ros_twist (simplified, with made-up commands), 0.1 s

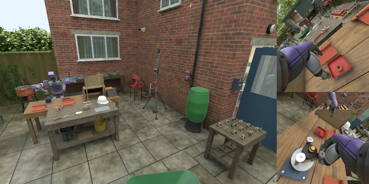R 556 -139 976, 0 0 -100, 7 100 0, 25, tips 15 26 124, 24 67 125, 6 67 125, -10 40 66. L 495 231 1004, 3 9 -100, -100 -1 -3, 49, tips 15 -3 124, 15 -90 125, 6 -44 74, -10 -40 66. Base. Camera 4045 544 2097, -85 40 -34, 42 91 1

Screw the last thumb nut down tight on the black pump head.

right_twist: {linear: {x: 0.000, y: 0.000, z: 0.000}, angular: {x: 0.03, y: 0.00, z: 0.69}}
right_gripper: {position: 0.019}
right_thumb: {thumb_x: 0.000, thumb_y: 0.000, thumb_z: 0.000}
right_index: {index_x: 0.000, index_y: -0.017, index_z: 0.001}
right_middle: {middle_x: 0.000, middle_y: -0.022, middle_z: 0.001}
right_ring: {ring_x: 0.000, ring_y: 0.000, ring_z: 0.000}
left_twist: {linear: {x: 0.000, y: 0.000, z: 0.000}, angular: {x: 0.00, y: 0.00, z: 0.00}}
left_gripper: {position: 0.049}
left_thumb: {thumb_x: 0.000, thumb_y: 0.000, thumb_z: 0.000}
left_index: {index_x: 0.000, index_y: 0.000, index_z: 0.000}
left_middle: {middle_x: 0.000, middle_y: 0.000, middle_z: 0.000}
left_ring: {ring_x: 0.000, ring_y: 0.000, ring_z: 0.000}
cmd_vel: {linear: {x: 0.000, y: 0.000}, angular: {z: 0.00}}
